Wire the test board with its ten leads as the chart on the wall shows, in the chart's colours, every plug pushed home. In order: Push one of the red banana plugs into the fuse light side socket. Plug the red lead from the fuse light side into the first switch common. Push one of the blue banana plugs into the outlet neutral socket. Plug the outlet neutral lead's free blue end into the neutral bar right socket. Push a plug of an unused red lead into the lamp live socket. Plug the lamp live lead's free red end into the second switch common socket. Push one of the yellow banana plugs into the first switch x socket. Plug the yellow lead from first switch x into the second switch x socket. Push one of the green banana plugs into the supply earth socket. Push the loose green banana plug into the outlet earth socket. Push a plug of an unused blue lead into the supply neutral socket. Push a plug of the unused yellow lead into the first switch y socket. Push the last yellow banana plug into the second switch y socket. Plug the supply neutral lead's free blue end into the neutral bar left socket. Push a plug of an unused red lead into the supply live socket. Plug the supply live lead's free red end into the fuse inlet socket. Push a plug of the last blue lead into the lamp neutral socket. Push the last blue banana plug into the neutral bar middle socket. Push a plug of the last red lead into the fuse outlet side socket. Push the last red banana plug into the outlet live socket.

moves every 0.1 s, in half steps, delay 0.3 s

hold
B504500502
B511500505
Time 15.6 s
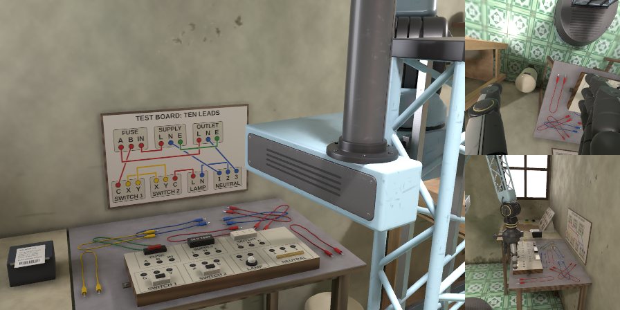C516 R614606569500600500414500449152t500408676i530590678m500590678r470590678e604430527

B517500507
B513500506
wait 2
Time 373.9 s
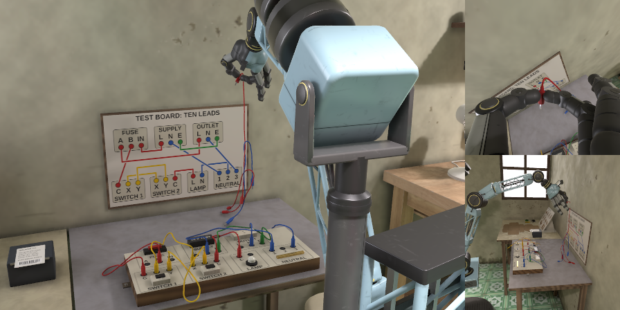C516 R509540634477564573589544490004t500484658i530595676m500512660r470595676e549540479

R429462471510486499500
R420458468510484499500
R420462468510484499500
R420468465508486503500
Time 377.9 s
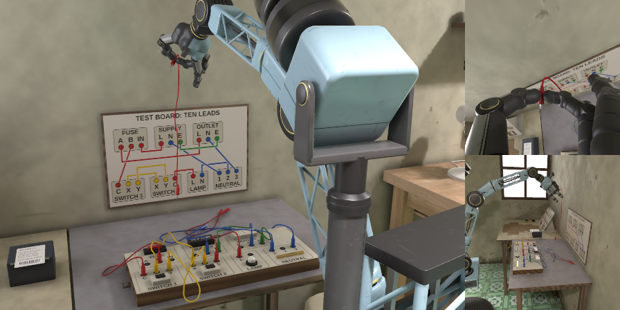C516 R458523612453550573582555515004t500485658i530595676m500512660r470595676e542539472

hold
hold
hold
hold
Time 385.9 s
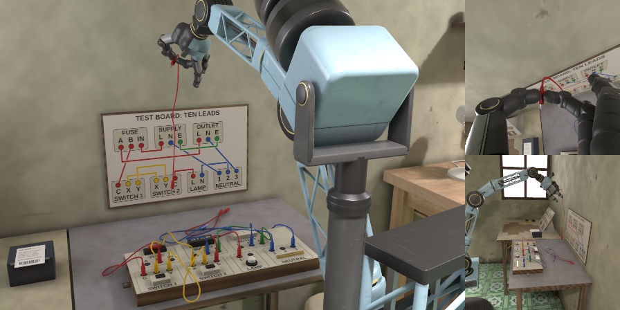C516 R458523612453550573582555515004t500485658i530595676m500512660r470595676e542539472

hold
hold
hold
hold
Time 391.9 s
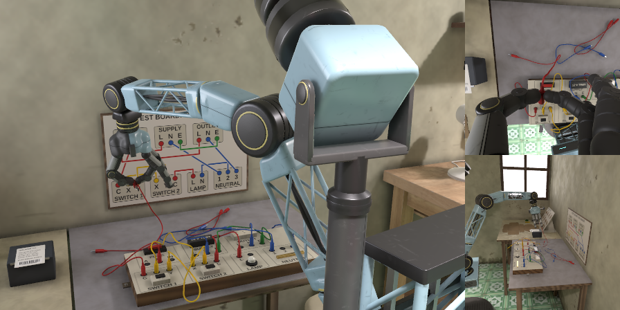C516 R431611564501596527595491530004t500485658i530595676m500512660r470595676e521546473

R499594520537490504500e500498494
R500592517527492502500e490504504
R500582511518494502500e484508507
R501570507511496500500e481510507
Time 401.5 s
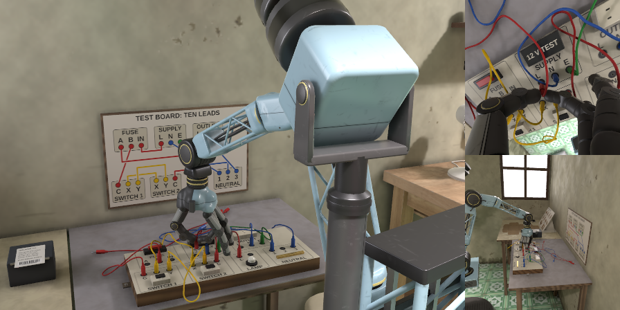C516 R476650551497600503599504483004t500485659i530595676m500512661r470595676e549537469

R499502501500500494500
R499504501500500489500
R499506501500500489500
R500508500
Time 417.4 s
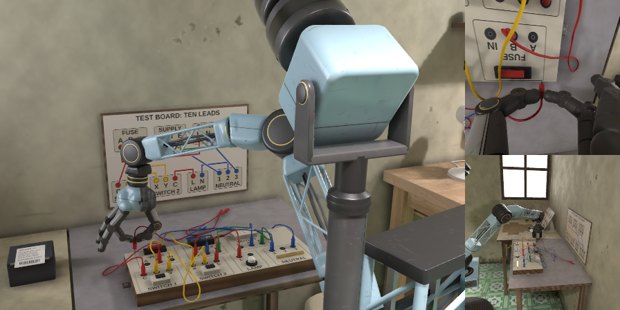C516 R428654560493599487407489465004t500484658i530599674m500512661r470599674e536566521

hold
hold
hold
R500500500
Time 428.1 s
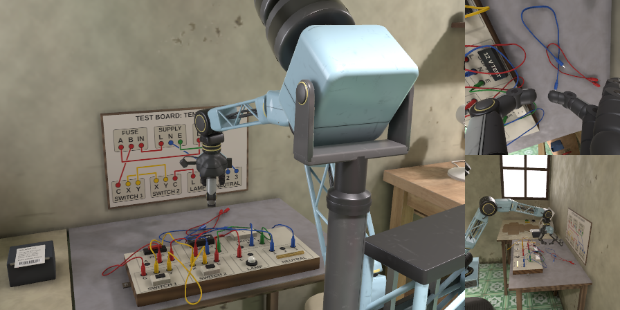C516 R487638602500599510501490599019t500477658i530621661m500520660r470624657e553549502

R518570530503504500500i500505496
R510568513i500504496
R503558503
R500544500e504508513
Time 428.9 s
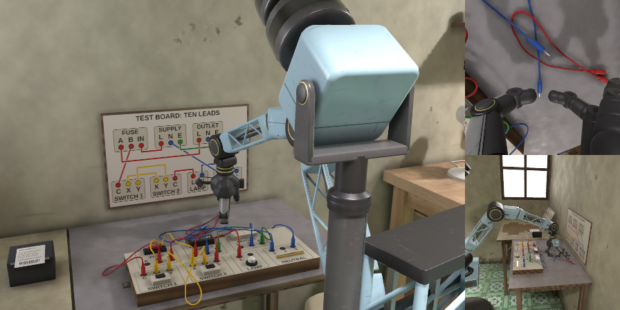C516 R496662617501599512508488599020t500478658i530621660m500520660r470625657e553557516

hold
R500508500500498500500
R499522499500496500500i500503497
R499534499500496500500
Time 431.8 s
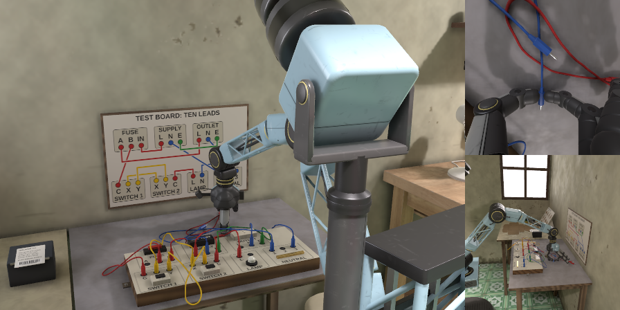C516 R496671617501599512505488599006t500483657i530620661m500512659r470620661e553559518

Ri500492505m500496499r500492505
Ri500492505m500495498r500492505
Ri500492505r500492505
Ri500492505r500493504
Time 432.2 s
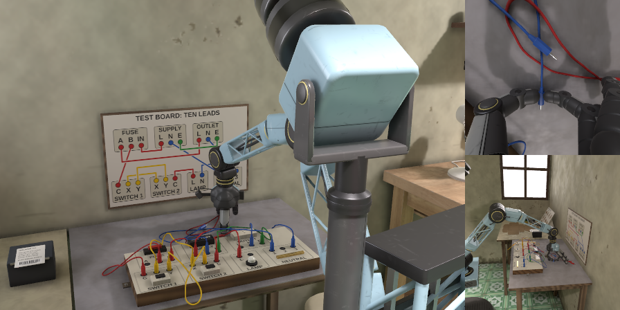C516 R496671617501599512505488599005t500483658i530612667m500511659r470612667e553559518

hold
hold
hold
hold
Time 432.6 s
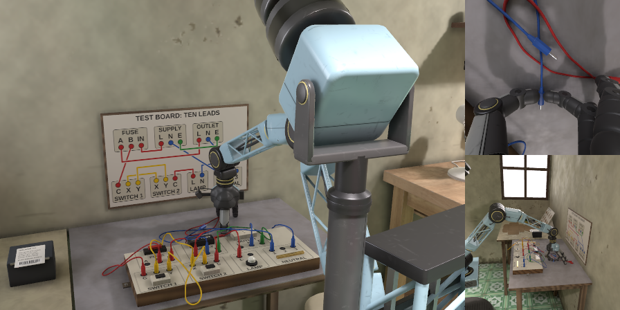C516 R496670617501599513506487599005t500483658i530604672m500511660r470602673e553559518

hold
hold
R500500500t500504498i500497501m500494497
R500498500t500506497i500498501m500490495r500501500
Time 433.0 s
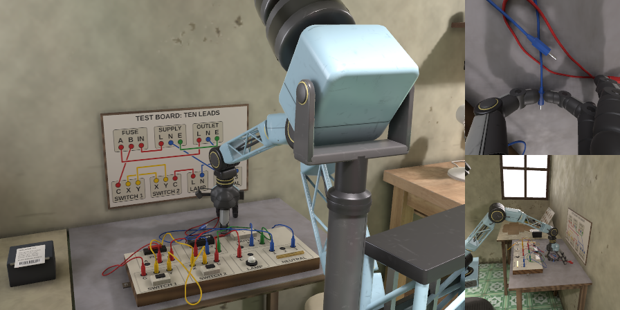C516 R496670617501599513506487599005t500483658i530604672m500511660r470601673e553559518

R500492500t500507497i500499500
R500486500t500507496m500489494
R494472500494500500500t500508496i500499501m500488493
R490460501490500501500i500499501m500487493r500499500
R483444502487500501500t500509495i500497501m500486492r500498501
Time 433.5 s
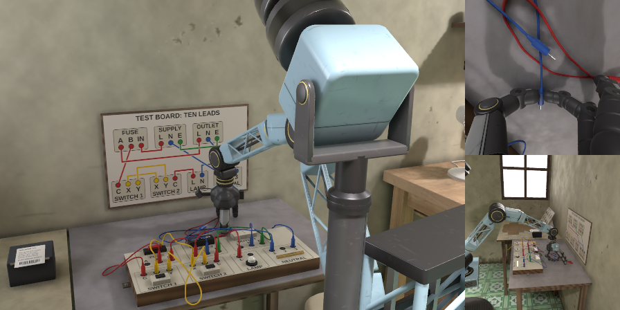C516 R496670617501599513506487599004t500484658i530603672m500511660r470602673e553559517

R479434504486500502500
R474420502494500506500i500497502m500485491r500497501
R476410504503500509500t500510494i500497502m500484490r500496502
R476398501514498512500
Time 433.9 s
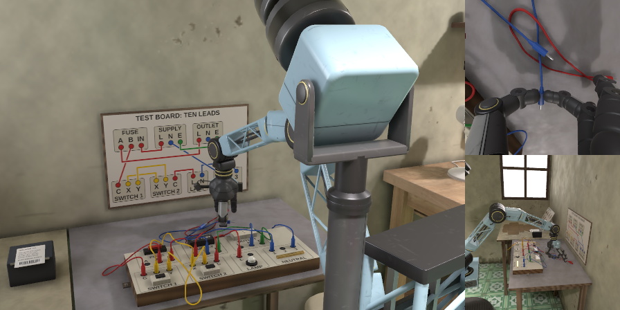C516 R494661617500600506506494600004t500484658i530600673m500511660r470601673e552560519

R476398504518498513500i500497501r500497501e518468455
R477396502521498513500e520466451
R479396501521498513500
R479394501522498515500i500499501r500499501
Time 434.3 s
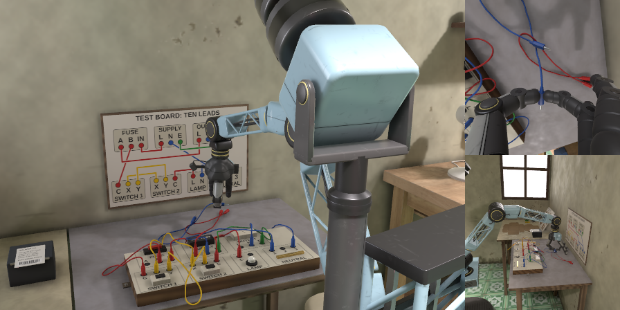C516 R489643618494599510505491599004t500484658i530597675m500511660r470597675e553555513

R482394501522498515500
R486394502522498515500
R487394501522498515500
R489394503522498515500
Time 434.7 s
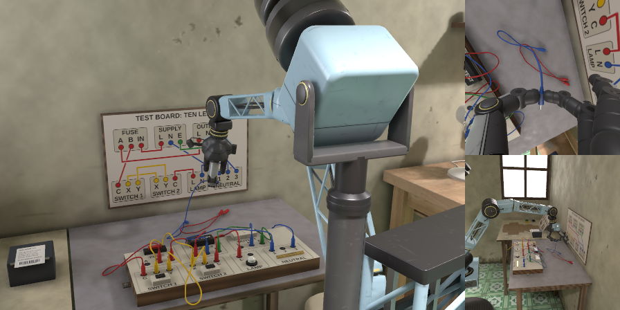C516 R485624618486596522505478597004t500484658i530596676m500511660r470595676e555551505

R487394501522498515500
R487396501524498513500
R489396500522498512500
R492398500521500510500
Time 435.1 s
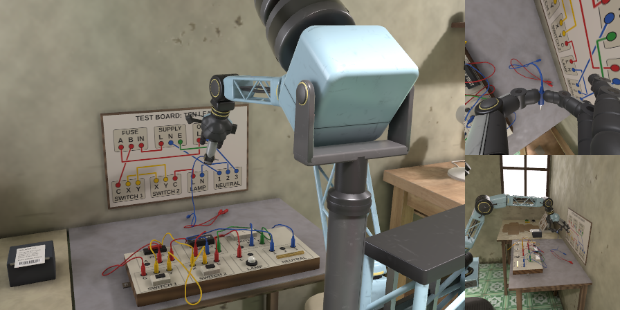C516 R482603619476590536507464593004t500484658i530595677m500511660r470594677e558545495

R496402501518502510500
R500402500517504509500
R500402500515504507500
R500402500515504507500
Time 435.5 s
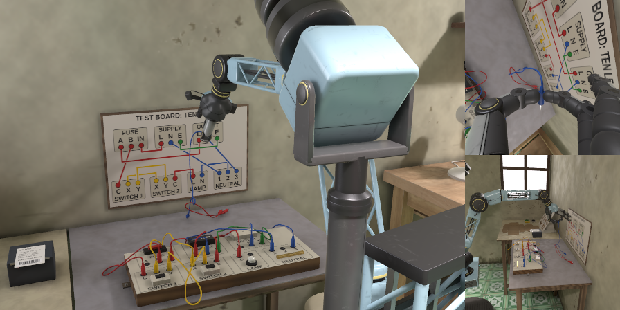C516 R479580620468580550510450586004t500484658i530595677m500511660r470594677e559541486

R500404500515504507500
R500404500517504506500
R499408499515504505500
R500420500514504503500
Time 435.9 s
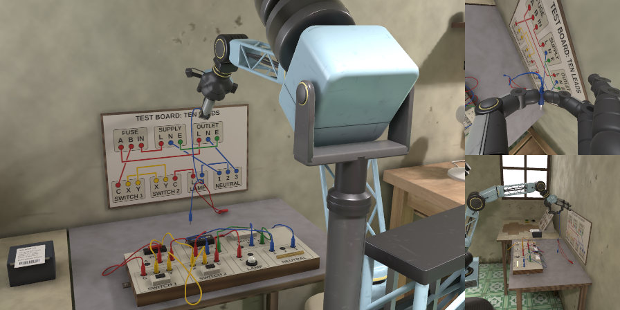C516 R479562620466574558514443581004t500484658i530595677m500511660r470594677e559540483

R501436501511504503500
R500464500
R500486500
hold
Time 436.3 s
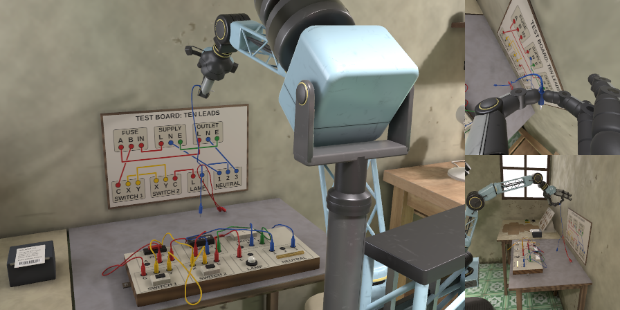C516 R479544620466567566518435574004t500484658i530595677m500511660r470594677e558539481

hold
hold
hold
hold
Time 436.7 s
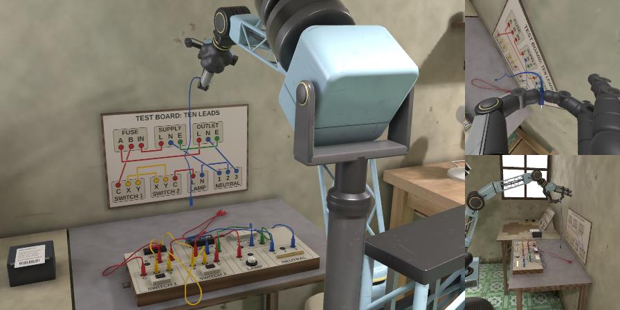C516 R479539620466564568519434572004t500484658i530595677m500511660r470594677e557539481

hold
hold
hold
hold
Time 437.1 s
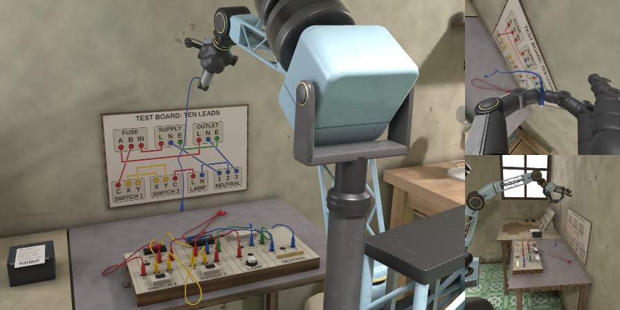C516 R479539620466564568519434572004t500484658i530595677m500511660r470594677e557539481

hold
hold
hold
hold
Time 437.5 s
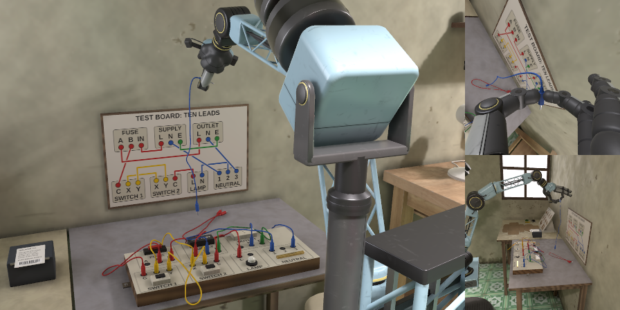C516 R479539620466564568519434572004t500484658i530595677m500511660r470594677e557539481

hold
hold
hold
hold
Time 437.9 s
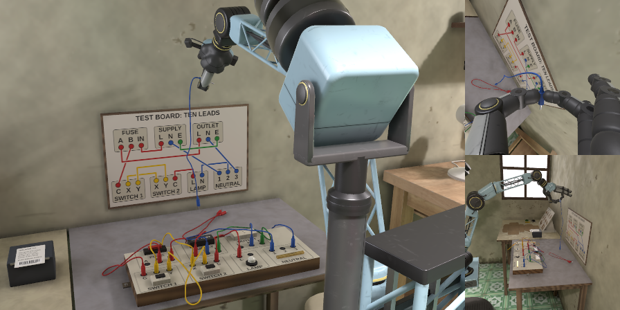C516 R479539620466564568519434572004t500484658i530595677m500511660r470594677e557539481

hold
hold
hold
hold
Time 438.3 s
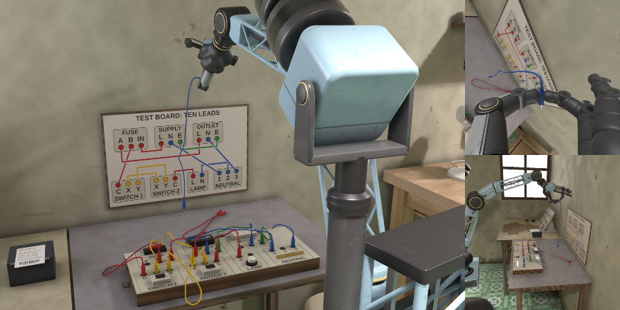C516 R479539620466564568519434572004t500484658i530595677m500511660r470594677e557539481

hold
hold
hold
hold
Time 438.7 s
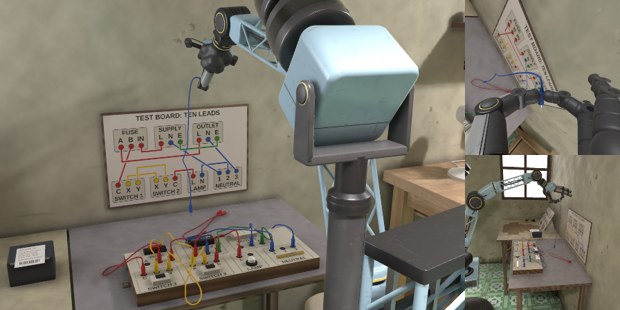C516 R479539620466564568519434572004t500484658i530595677m500511660r470594677e557539481

hold
hold
hold
hold
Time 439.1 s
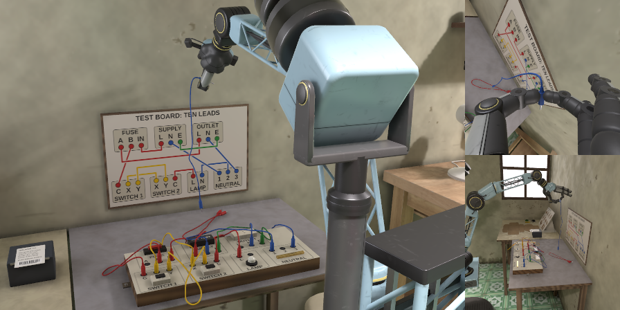C516 R479539620466564568519434572004t500484658i530595677m500511660r470594677e557539481

hold
hold
hold
hold
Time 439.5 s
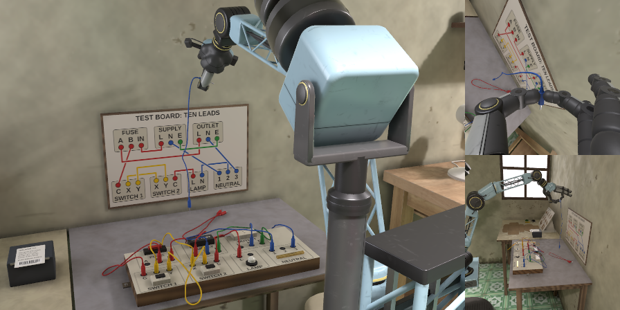C516 R479539620466564568519434572004t500484658i530595677m500511660r470594677e557539481

hold
R521502508500504500500
R545502515497508500500
R572504523497512500500t500509495m500485491
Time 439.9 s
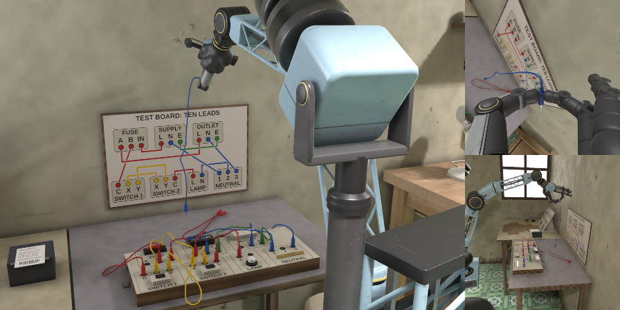C516 R479539620466564568519434572004t500484658i530595677m500511660r470594677e557539481

R584504528494514500500
R591506529494514500500
R594506532494516500500
R591508532496516498500e506500503
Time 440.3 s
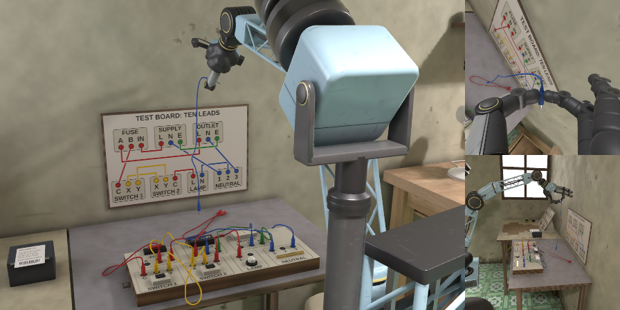C516 R487540622469565569523434572004t500484658i530595677m500511660r470594677e559539481

R593506531496516498500e503502506
R590506531494516500500
R591508529494516500500
R583514521492516500500e503504511
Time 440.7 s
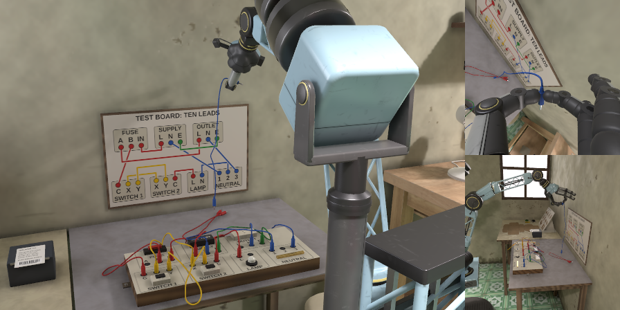C516 R506541628476568570530437571004t500484658i530595677m500511660r470594677e561539481

R572520506489516500500e500502508
R549532484480514499500e497502506
R535546467473512498500
R524554455469512499500
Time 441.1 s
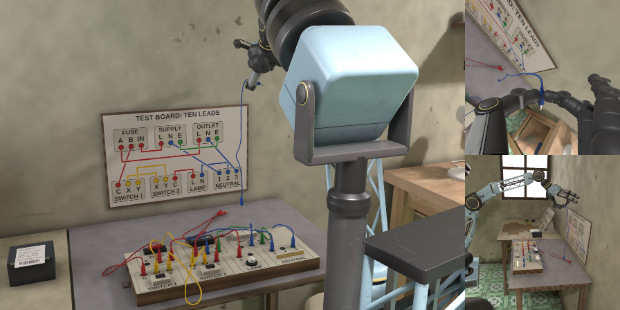C516 R524543634483571569538440571004t500484658i530595677m500511660r470594677e563540484

R520556451466512499500
R520560451466512499500
R518566452466512499500
R518574450468516498500
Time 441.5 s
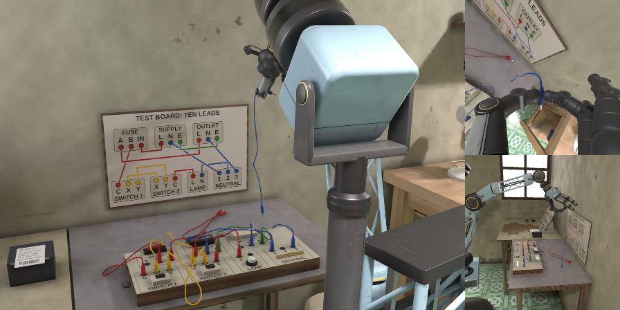C516 R532552628489581558545452575004t500484658i530595677m500511660r470594677e563540484

R518582450466522496500
R515590449466524496500
R515594449466524496500
R517594448466524499500
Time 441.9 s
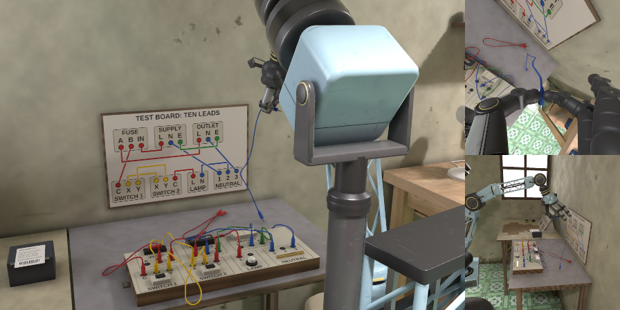C516 R537567617494592538554471579004t500484658i530595677m500511660r470594677e562540483

R515592449467522501500
R511586456473522504500
R505580465481522507500
R492572480500522514500
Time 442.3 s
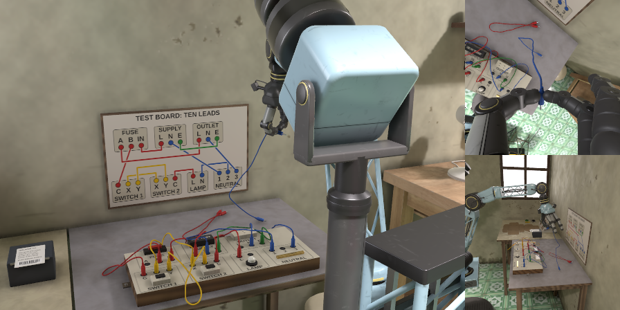C516 R540586606500599517567488574004t500484658i530595677m500511660r470594677e562540483

R480570497518522519500
R470574506531522521500
R469582511538522519500
R470586512541522519500
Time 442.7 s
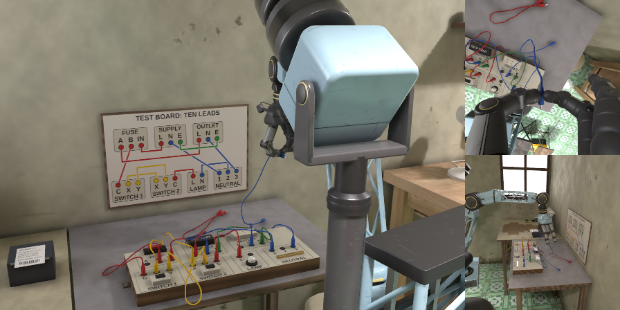C516 R539602600495599510577498563004t500484658i530595677m500511660r470594677e563538478

R470584512542520518500
R470586512542518515500
R470590512539518512500
R474590511534516509500
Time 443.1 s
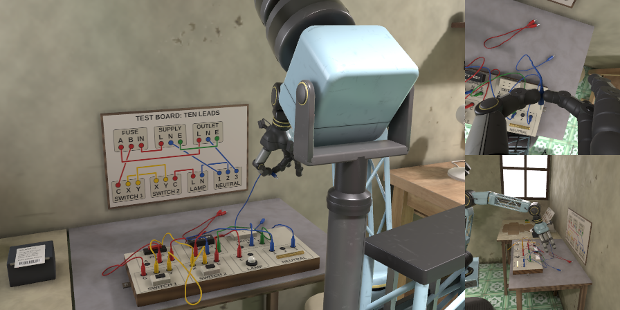C516 R534616603487594531586495552004t500484658i530595677m500511660r470594677e564536469

R474586511527512508500
R480578508518506505500
R487568504511502503500
R496558501507502502500
